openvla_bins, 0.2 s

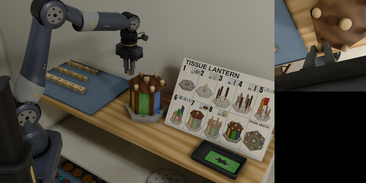R -34 -89 1354, 0 85 53, 82 31 -48, 19. Base. Camera 842, 1 -85 -53

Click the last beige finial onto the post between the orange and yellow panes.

133 134 130 128 128 128 0 128 128 128
